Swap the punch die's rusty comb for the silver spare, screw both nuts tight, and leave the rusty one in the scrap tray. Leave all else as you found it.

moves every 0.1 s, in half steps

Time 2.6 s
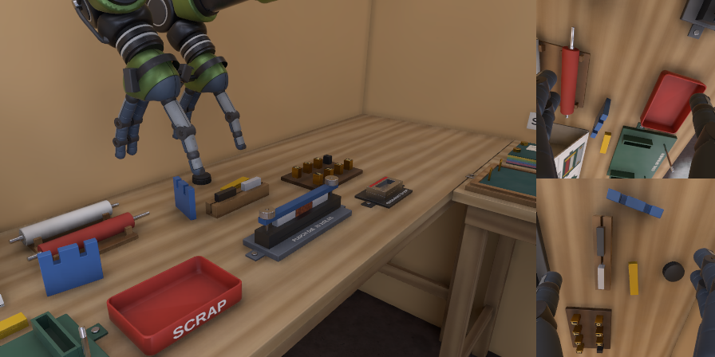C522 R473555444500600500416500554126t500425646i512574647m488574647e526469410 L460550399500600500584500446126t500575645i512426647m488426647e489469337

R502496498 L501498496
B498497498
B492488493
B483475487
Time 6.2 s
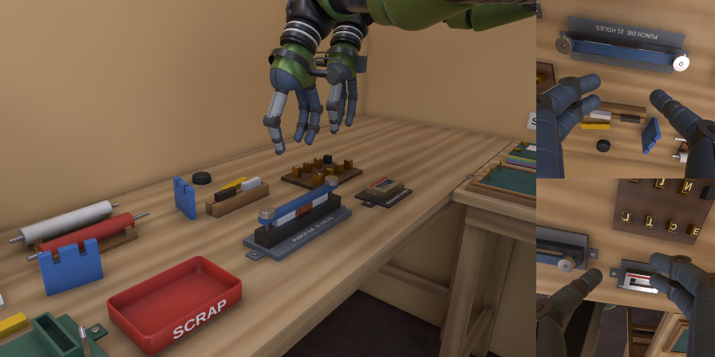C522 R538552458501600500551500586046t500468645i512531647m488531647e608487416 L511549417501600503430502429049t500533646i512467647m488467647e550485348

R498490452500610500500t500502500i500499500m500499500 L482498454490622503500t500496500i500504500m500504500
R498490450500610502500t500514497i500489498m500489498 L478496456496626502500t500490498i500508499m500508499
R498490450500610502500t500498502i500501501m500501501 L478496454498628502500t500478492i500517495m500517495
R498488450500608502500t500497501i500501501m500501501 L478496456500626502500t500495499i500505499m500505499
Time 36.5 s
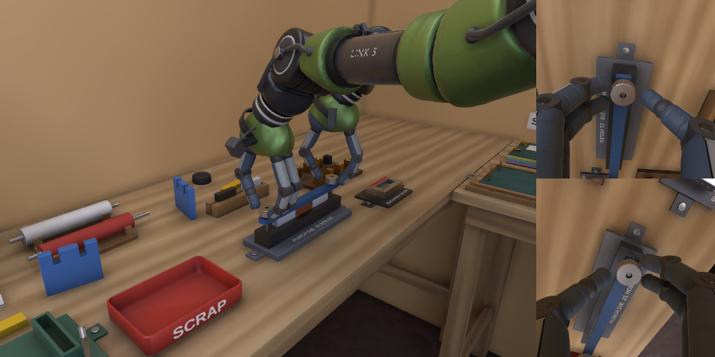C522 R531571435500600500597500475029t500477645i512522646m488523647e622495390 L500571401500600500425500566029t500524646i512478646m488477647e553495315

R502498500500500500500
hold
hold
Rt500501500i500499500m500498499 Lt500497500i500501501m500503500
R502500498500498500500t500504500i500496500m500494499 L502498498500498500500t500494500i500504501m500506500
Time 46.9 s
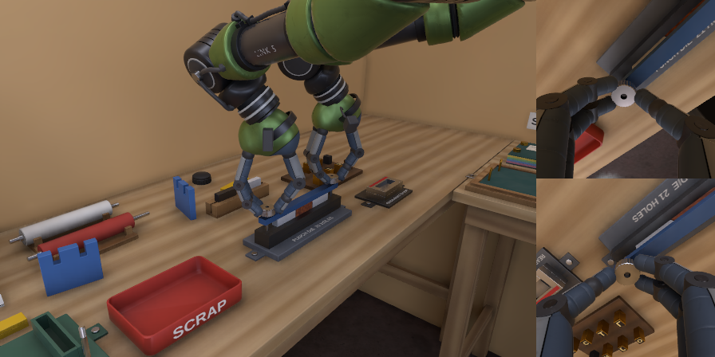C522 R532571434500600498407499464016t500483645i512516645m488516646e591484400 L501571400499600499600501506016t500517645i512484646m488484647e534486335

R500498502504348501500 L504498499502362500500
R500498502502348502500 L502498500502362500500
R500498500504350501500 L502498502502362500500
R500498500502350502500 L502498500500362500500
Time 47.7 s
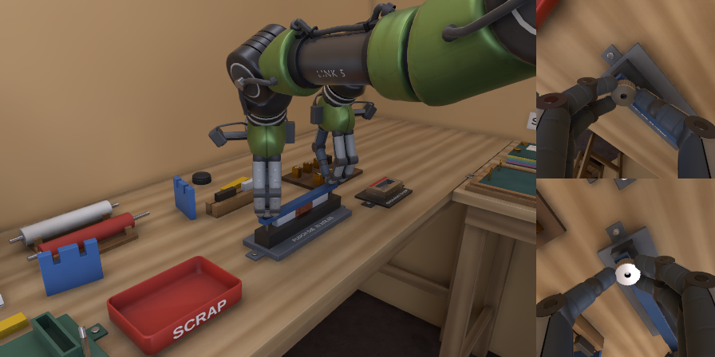C522 R531571434501600499551498414016t500483645i512517645m488516646e618494389 L500570400501600499491501600016t500517645i512484646m488484647e550494315

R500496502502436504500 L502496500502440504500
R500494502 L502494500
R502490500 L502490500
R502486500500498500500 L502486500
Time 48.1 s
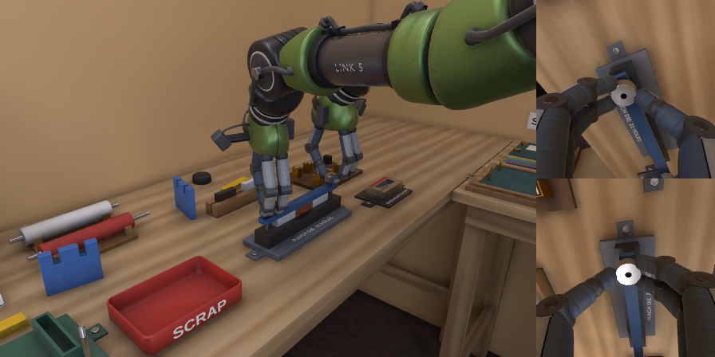C522 R531570435500600500573500431016t500484645i512517646m488517646e621495389 L500570400501600501466500594016t500517645i512484646m488484647e552495313

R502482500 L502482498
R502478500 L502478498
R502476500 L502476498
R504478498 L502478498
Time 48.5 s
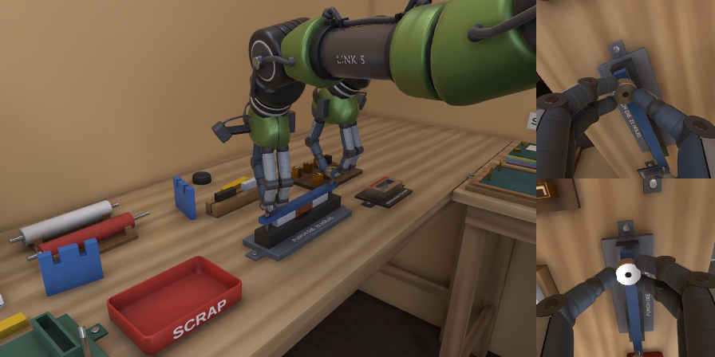C522 R531567435500600500573500432016t500483645i512517646m488517646e622495389 L501566401500600500466500594006t500511642i512488645m488489645e553495312

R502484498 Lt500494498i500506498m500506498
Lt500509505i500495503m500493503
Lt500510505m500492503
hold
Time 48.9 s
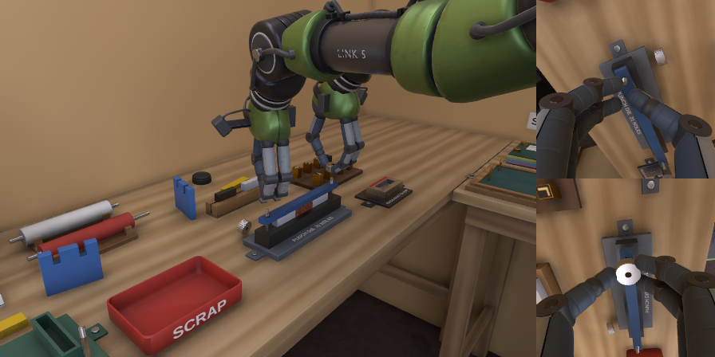C522 R531565435500600500573500432016t500483645i512517646m488517646e622495388 L501565400500600500466500594008t500513644i512488646m488488646e553495312

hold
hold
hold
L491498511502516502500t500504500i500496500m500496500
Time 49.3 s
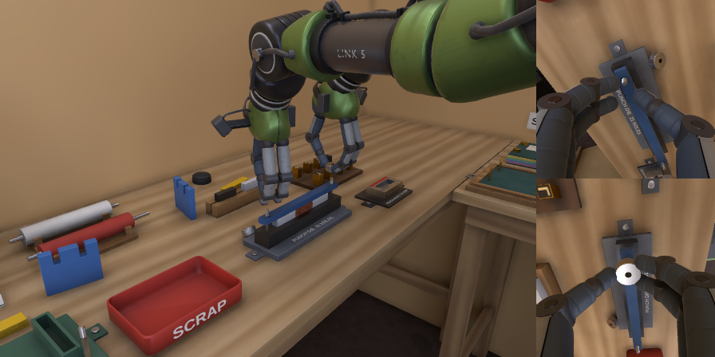C522 R531565435500600500573500432016t500483645i512517646m488517646e622495388 L501565400500600500466500594013t500516645i512486647m488486646e553495312

L483498522503536506500t500512500i500488500m500488500
L472500536505562509500t500512500i500488500m500488500
L469502540506580511500
L469508540506594513500
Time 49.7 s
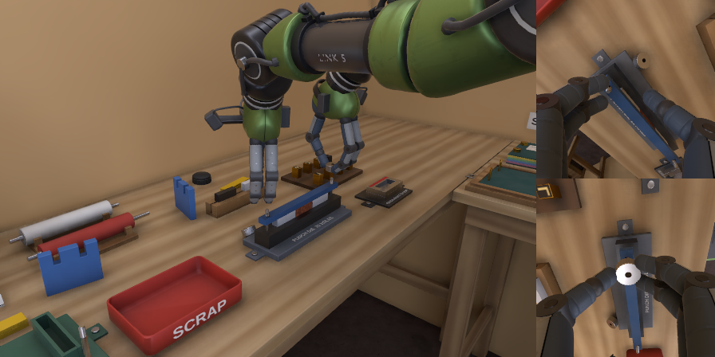C522 R531565435500600500573500432016t500483645i512517646m488517646e622495388 L497565405496600502495497600036t500527645i512475647m488474647e549494317

L471516538506598515500
L478528531504600518500
L484540520503600520500
L495548509501598522500
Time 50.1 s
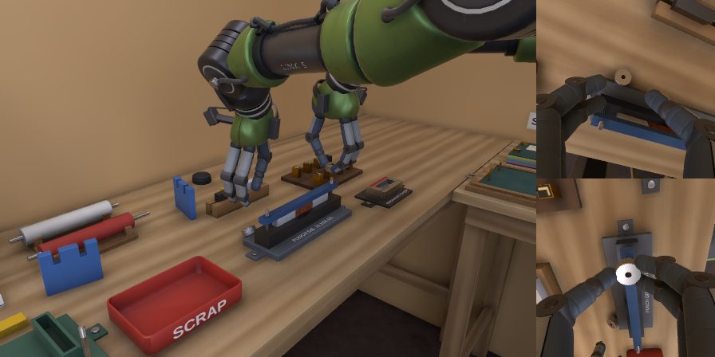C522 R531565435500600500573500432016t500483645i512517646m488517646e622495388 L492570411490599509551498586039t500528645i512473647m488473647e540490326

L500552502501592520500
L504554498500564514500
L504550498499534508500
L504540498
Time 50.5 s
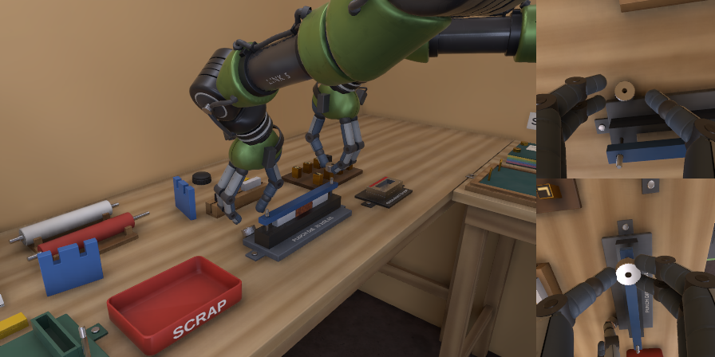C522 R531565435500600500573500432016t500483645i512517646m488517646e622495388 L492579412485598514582504557039t500528645i512473647m488473647e535487333

L502528498
L502520498
L502514498
L502514500
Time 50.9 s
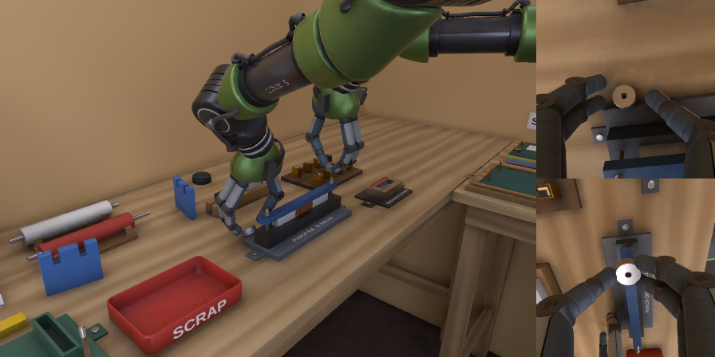C522 R531565435500600500573500432016t500483645i512517646m488517646e622495388 L492584412485598514582505556039t500528645i512473647m488473647e533485335

L502512498
L502510498
hold
hold
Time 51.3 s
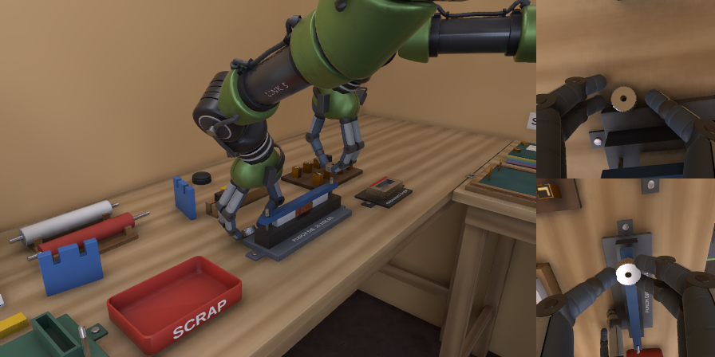C522 R531565435500600500573500432016t500483645i512517646m488517646e622495388 L492586412485598514582505556039t500528645i512473647m488473647e532484336

hold
hold
hold
L502498500
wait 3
L502496498t500496500i500504500m500504500
L500496498t500488500i500512500m500512500
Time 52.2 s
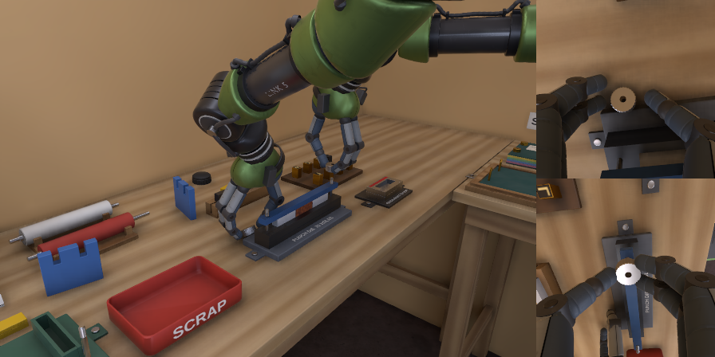C522 R531565435500600500573500432016t500483645i512517646m488517646e622495388 L492586412485598514582505556035t500526645i512475647m488475647e532484337

Lt500488500m500512500
L500498498t500497499i500503499m500503499
Lt500494497i500505498m500505498
Lt500490496i500507497m500508497
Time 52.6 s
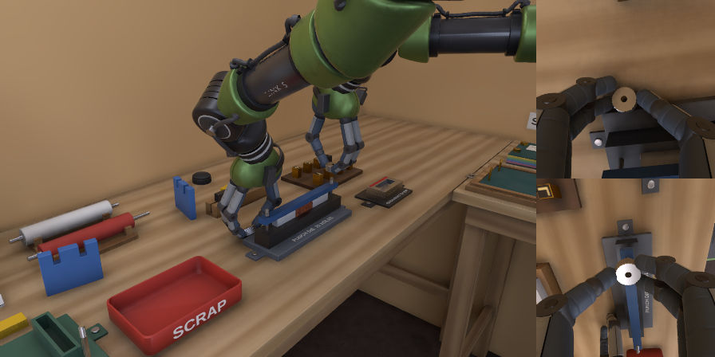C522 R531565435500600500573500432016t500483645i512517646m488517646e622495388 L492586412485598514582505556019t500518644i512484646m488481646e532484337

hold
Lt500493498m500509497
Lm500511497
L502496498t500494498
L502490498i500501500
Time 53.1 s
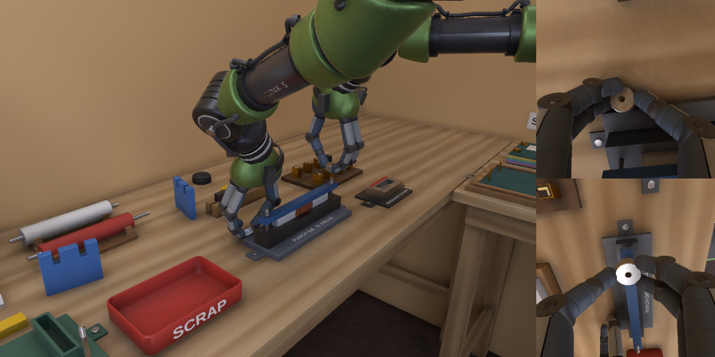C522 R531565435500600500573500432016t500483645i512517646m488517646e622495388 L492586412485598514582505556014t500516644i512489644m488480647e532484336

L500484498m500512496
L500474500
L500468500
L500460500
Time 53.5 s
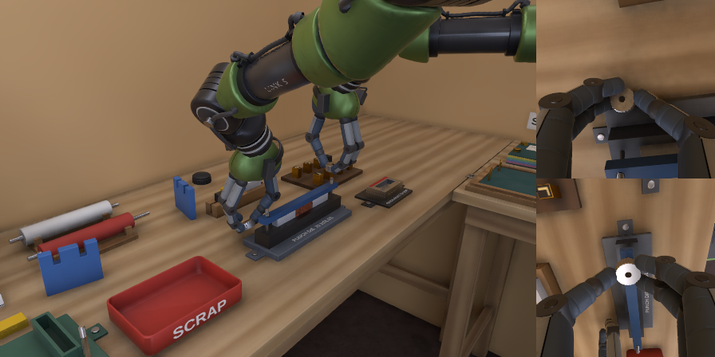C522 R531565435500600500573500432016t500483645i512517646m488517646e622495388 L492582412485598514582505556014t500516644i512490644m488480647e534486334

L500458500
L500468500
hold
hold
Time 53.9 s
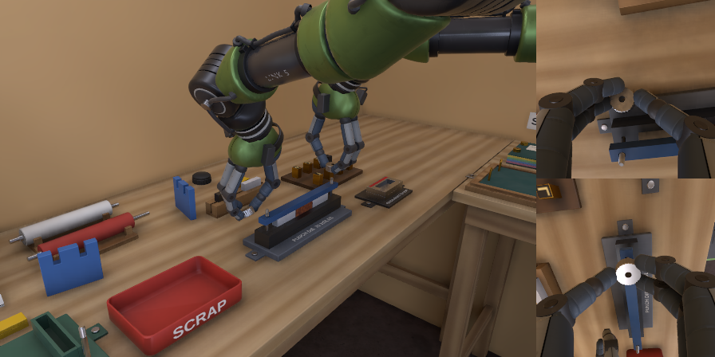C522 R531565435500600500573500432016t500483645i512517646m488517646e622495388 L491577412485598514582505556014t500516644i512490644m488480647e535487332

hold
R515498492 L500476500
R528498484 L502452498
R543498476 L508430487502502500500
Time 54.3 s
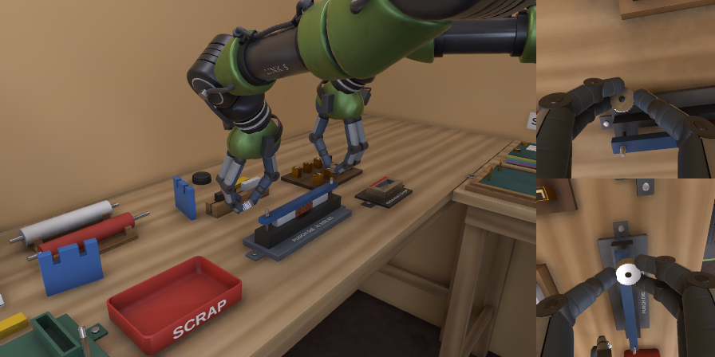C522 R533565433500600500573500432016t500483645i512517646m488517646e624495388 L491572412484598514582505556014t500516644i512490644m488480647e536488331

R549500474 L520424469504504501500
R555500471 L536442447511514507500
R557502471 L547466427518524512500
R555512471 L555488414522532517500
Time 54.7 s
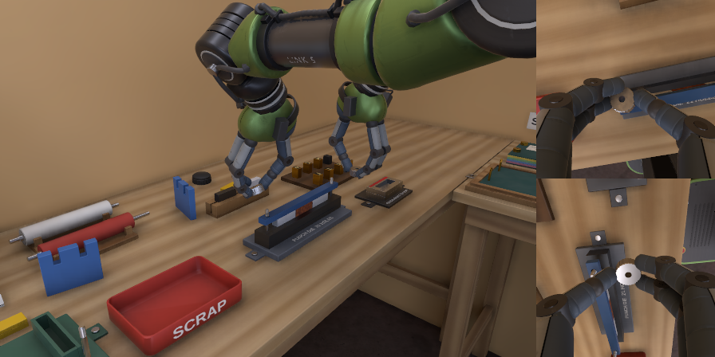C522 R542565429500600500573500432016t500483645i512517646m488517646e633496384 L497563403482596522587505549014t500516644i512490644m488480647e545493319

R549524474 L559498408525534519500
R543536476 L559502408525534521500
R538542479 L559506410523534521500
R526550487 L554522418523532523500
